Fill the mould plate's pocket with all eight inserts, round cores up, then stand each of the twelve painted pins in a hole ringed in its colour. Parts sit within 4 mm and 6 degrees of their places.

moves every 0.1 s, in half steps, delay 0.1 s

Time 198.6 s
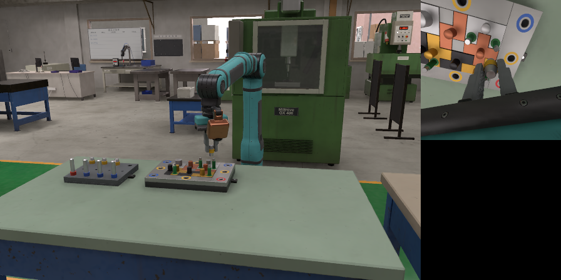C515 R503594557499600501596500528021

R543548488
R520538496
R506522500
hold
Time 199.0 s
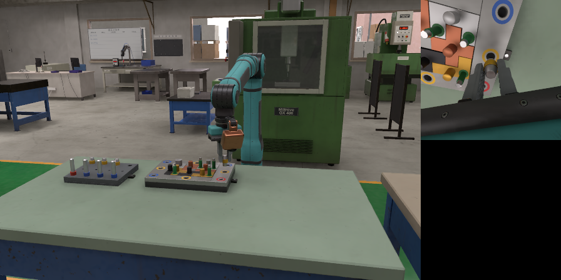C515 R512603554500600501596500528021

hold
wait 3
R499498504
hold
hold
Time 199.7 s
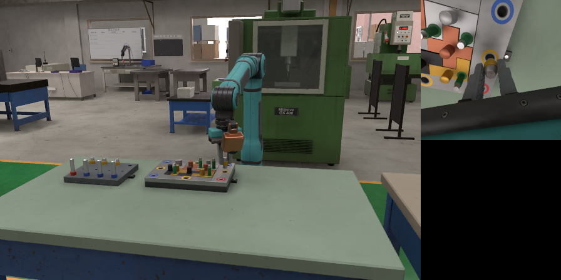C515 R512604554500600500596500528021

R499498502
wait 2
R499502502
R499508502
R500512500
R500514500
